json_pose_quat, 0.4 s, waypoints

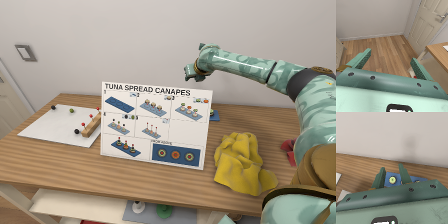R 591 -571 213, 65 -30 -70, -41 -91 1, 36. L 279 572 325, 82 39 -43, 37 -92 -12, 110. Base. Head -38 38. Camera 121 -55 541, 62 -49 -61, -62 -78 0
{"right": {"position": [0.591, -0.571, 0.213], "rotation": [0.087, 0.902, -0.189, 0.379], "gripper": 0.036}, "left": {"position": [0.279, 0.572, 0.325], "rotation": [0.152, -0.835, -0.128, -0.513], "gripper": 0.110}, "base": [0.000, 0.000, 0.000], "head": [-0.671, 0.660]}

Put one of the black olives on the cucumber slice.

{"left": {"position": [0.281, 0.573, 0.324]}, "base": [0.031, 0.031, 0.000]}
